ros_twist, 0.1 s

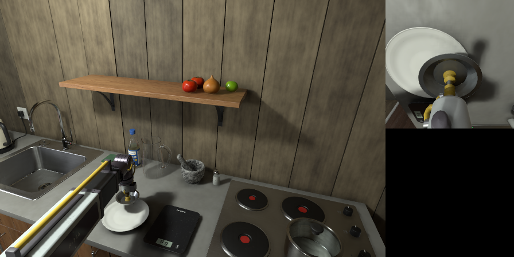R 381 508 43, 0 0 -100, 52 86 0, 0. Camera 265 -372 761, 41 82 -40, 90 -44 2

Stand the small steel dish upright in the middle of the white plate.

twist: {linear: {x: 0.004, y: -0.044, z: -0.010}, angular: {x: 0.00, y: 0.00, z: 0.00}}
gripper: {position: 0.000}
